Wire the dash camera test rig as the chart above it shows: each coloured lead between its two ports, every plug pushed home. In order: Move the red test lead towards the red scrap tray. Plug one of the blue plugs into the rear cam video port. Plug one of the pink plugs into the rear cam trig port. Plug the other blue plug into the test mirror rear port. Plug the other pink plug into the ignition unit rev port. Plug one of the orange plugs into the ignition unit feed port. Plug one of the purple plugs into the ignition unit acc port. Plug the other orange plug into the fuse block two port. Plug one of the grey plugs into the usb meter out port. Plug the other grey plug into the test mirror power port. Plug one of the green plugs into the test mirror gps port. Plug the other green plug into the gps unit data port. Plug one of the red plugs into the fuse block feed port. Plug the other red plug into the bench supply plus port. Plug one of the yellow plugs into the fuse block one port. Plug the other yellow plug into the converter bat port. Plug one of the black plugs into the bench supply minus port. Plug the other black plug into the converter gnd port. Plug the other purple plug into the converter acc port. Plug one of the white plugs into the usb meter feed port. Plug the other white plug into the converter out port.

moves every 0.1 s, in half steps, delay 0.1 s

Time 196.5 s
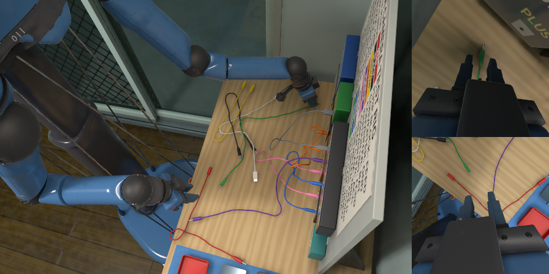C561 R450747334542588523549500413028e346705330 L555783429533594507522500402029e459705427

L503526496
L502520499
L500518500
L500514500
L500508500
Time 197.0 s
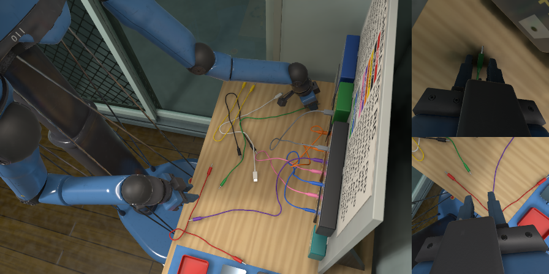C561 R450747334542588523549500413028e346705330 L556789429533594507522500402029e462704427

hold
hold
L498500501500500500471
hold
hold
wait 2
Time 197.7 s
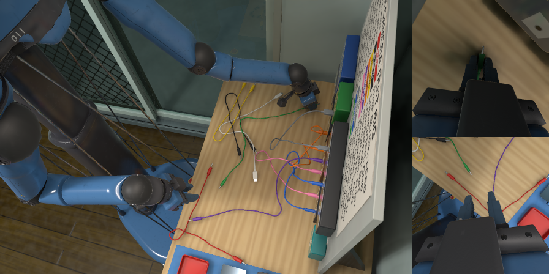C561 R450747334542588523549500413028e346705330 L556789429534594507522500402009e462704427

hold
hold
hold
L500482500
L497464499
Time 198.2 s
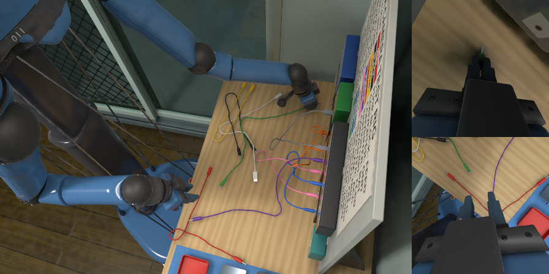C561 R450747334542588523549500413028e346705330 L556787429534594507522500402008e461704427

L491448500
L479440499
L465438493
L453444484
L443446477
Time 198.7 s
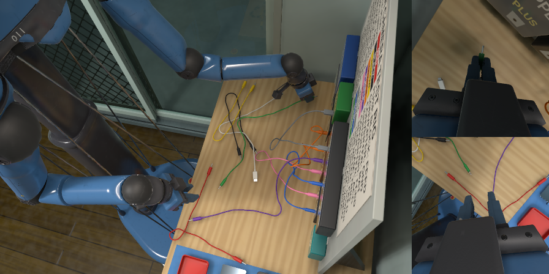C561 R450747334542588523549500413028e346705330 L549772427534594507522499402008e449710427

L434444473
L428442470
L424440465
L419436456502504499500
L417434448501506497500
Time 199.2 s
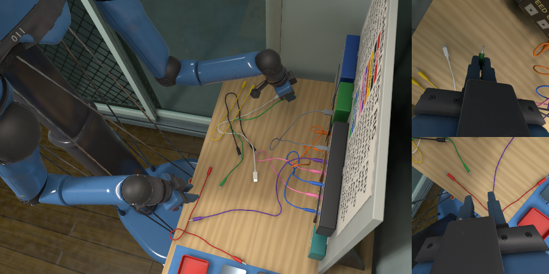C561 R450747334542588523549500413028e346705330 L528755418535594507521500402008e430714426

L421432437500508496500
L425432428501512493500
L433436418502518490500
L440438410501520488500
L443438403500522487500
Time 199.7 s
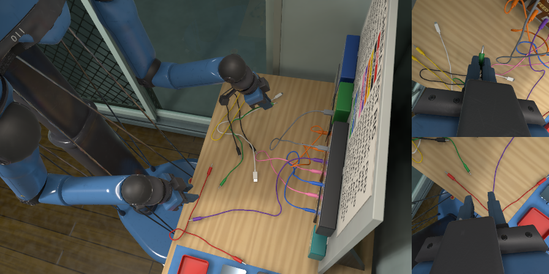C561 R450747334542588523549500413028e346705330 L509737398543590503508500400008e417715429

L448440399500524487500
L454444393501524488500
L462452387500524491500
L478468379498522496500
L495484372499520503500
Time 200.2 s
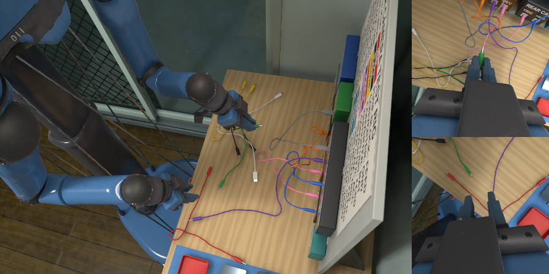C561 R450747334542588523549500413028e346705330 L497723368551586493486500401008e422715423

L514500374500516509500
L525514379502512512500
L532522387502510512500
L534524395501508515500
L535522406501508515500
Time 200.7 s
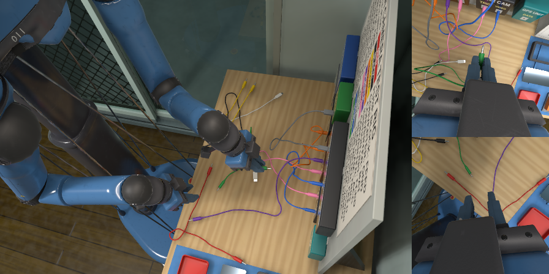C561 R450747333542588523549500413028e346705330 L503727337541591490476501403008e438709401

L536520414502506512500
L547520426502504508500
L559518440501504506500
L568512458
L569506473
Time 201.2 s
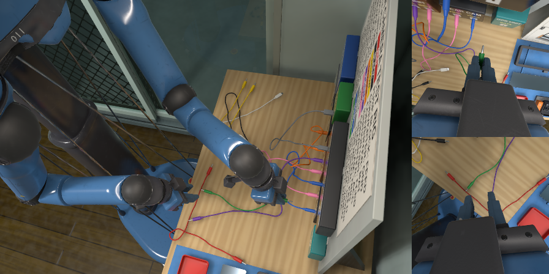C561 R450747333542588523549500413028e346705330 L517732319533594491472501404008e451697385

L559502483
L544500489
L531498491
L521498493
hold
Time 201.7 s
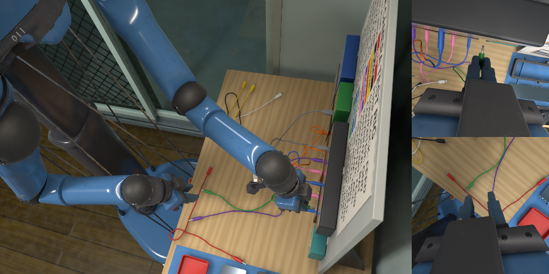C561 R450747334542588523549500413028e346705330 L528732315533594491472500404008e458691381

hold
L500498500
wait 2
L504500500
L508500498498500501500
L510500497
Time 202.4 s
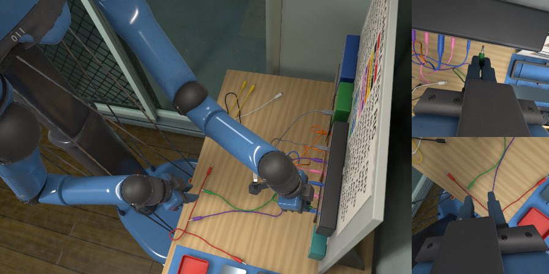C561 R450747334542588523549500413028e346705330 L529732315533594490472500404008e459690381

L510500497
L510498497
L512498496
L515496494
L518496495
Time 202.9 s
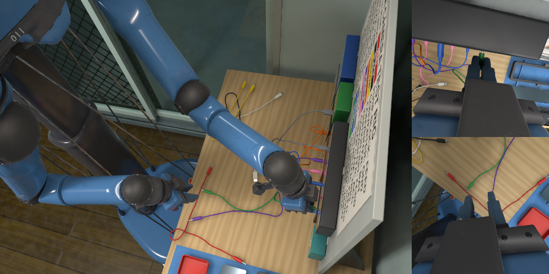C561 R449746334542588523549500413028e346705330 L531733315532594490472500404008e461688380

L516496496
L520496494
L521496493
L525494492
L523496493
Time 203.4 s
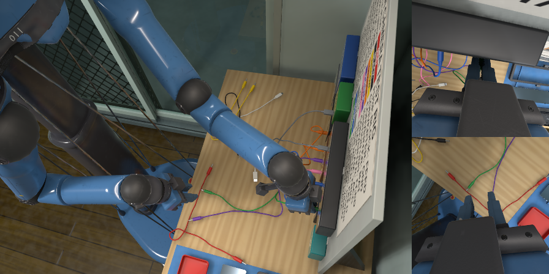C561 R449746334542588523549500413028e346705330 L533732314531595491472500404008e463686378

L528496492
L531494491
L505504497500500500500
hold
hold
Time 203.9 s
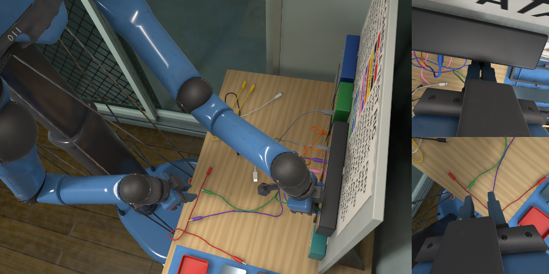C561 R449746334542588523549500413028e346705330 L533733314530595491472500404008e463685378

hold
hold
hold
L502502499500500500500
hold
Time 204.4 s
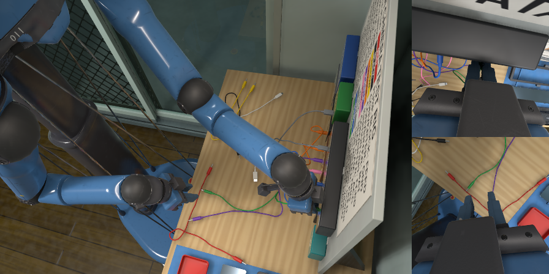C561 R449746334542588523549500413028e346705330 L533733314530595491472500404008e463685378

hold
hold
L502502499500500500520
hold
L504502498499500498500
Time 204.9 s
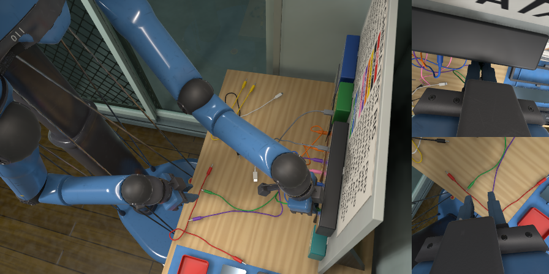C561 R450747334542588523549500413028e346705330 L533733314529595491472500404008e463685378

hold
hold
hold
hold
hold
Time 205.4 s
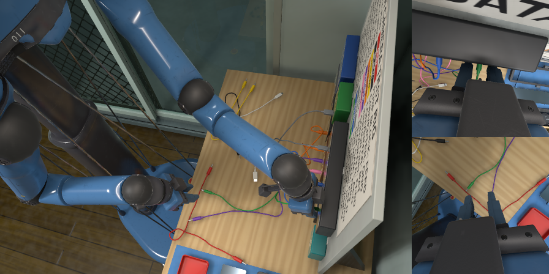C561 R450747334542588523549500413028e346705330 L534733314530595491472500404028e463685378

hold
L490484503
L479470507
L457470513
R499500503500498500500 L438476519
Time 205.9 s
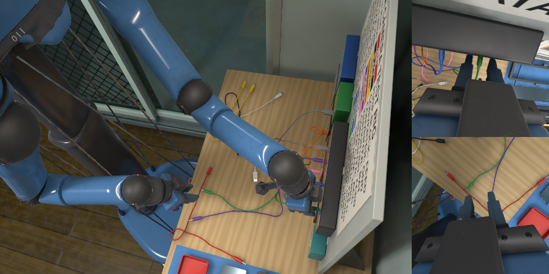C561 R450747334542588523549500413028e346705330 L530729315530595491472500404028e460689380

R499506507498482501500 L423488529
R500516513498462501500 L418500538500502500500
R506526520497440504500 L423516551501508497500
R508532525496422505500 L433530566500510496500
R508536528496414505500 L442540575498512496500
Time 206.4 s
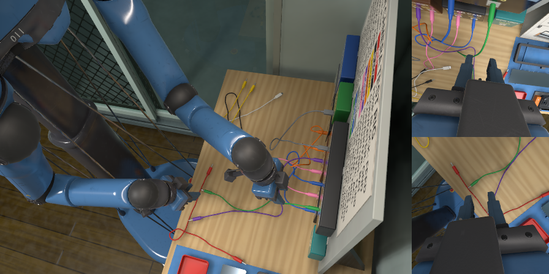C561 R450751337530589534576499435028e357710330 L510729325532594489468500405028e444704393

R507538526495412503500 L446542578498514496500
R506538524492410502500 L446542578500514496500
R507538521492410502500 L446542578499512494500
R506538520493410499500 L446542578497512495500
R506538517492410497500 L446540578498514496500
